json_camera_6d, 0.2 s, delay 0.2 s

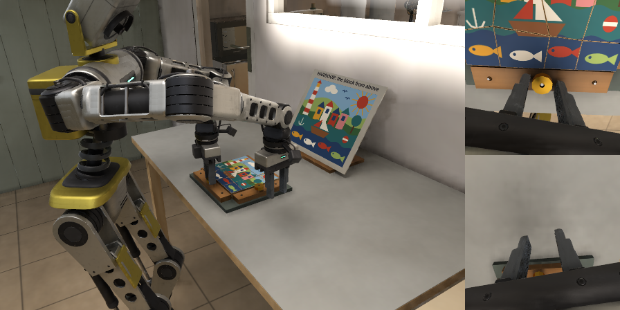R 117 94 1007, 5 91 42, -80 29 -53, 35. L -68 68 1174, 5 91 42, 32 39 -87, 35. Base. Camera 601, -5 -91 -42
{"right": {"position": [0.117, 0.094, 1.007], "rotation": [0.604, 0.305, -0.737, -0.796, 0.286, -0.534], "gripper": 0.035}, "left": {"position": [-0.068, 0.068, 1.174], "rotation": [0.947, -0.175, 0.269, 0.317, 0.388, -0.866], "gripper": 0.035}, "base": [0.000, 0.000, 0.000]}

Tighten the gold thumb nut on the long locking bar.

{"right": {"position": [0.117, 0.093, 1.007], "rotation": [0.604, 0.305, -0.737, -0.796, 0.286, -0.534], "gripper": 0.035}, "left": {"position": [-0.069, 0.069, 1.174], "rotation": [0.717, -0.329, 0.615, 0.695, 0.270, -0.667], "gripper": 0.015}, "base": [0.000, 0.000, 0.000]}
